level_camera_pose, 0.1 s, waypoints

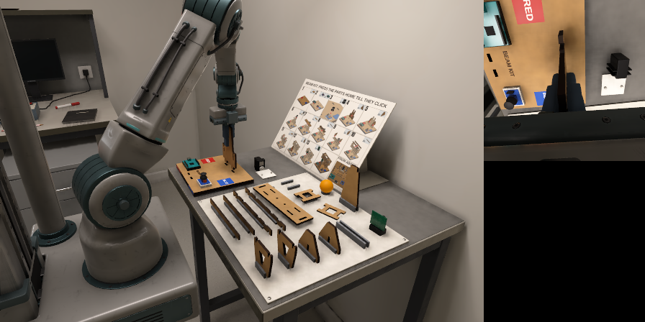R -47 394 980, 0 100 0, 91 0 41, 5. Base. Camera 1370, 0 43 90, 100 1 0
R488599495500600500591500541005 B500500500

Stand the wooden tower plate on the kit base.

R488600495500600500591500541000
